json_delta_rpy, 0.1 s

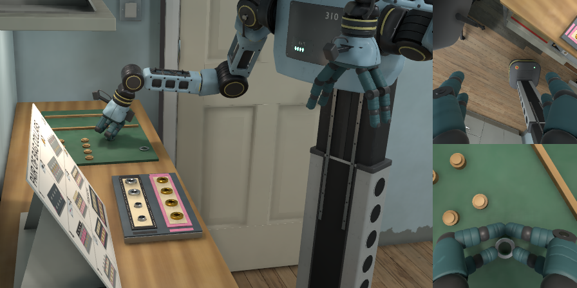R 314 -623 875, 23 -35 -91, -85 -53 -1, 0, tips 19 -6 108, 19 7 109, -19 18 108, -19 -17 108. L 431 289 1209, 0 0 -100, 0 -100 0, 112, tips 19 66 131, 19 -66 131, -19 -66 131, -19 66 131. Base. Camera 1326 813 1494, -68 -65 -34, -70 71 5

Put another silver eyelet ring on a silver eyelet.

{"right": {"position": {"x": 0.9, "y": 1.4, "z": 3.9}}}
